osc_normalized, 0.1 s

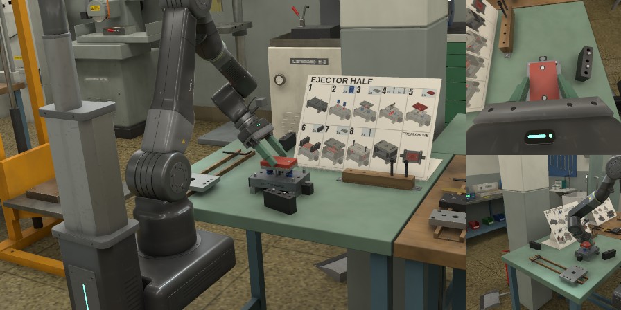R 462 -92 97, 3 -69 -73, -100 -4 0, 58. Base. Camera -932 -913 652, 78 54 -31, 55 -83 -8

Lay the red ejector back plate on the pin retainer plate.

[0.000, 0.000, 0.000, 0.000, 0.000, 0.000, -0.32, 0.000, 0.000, 0.000]
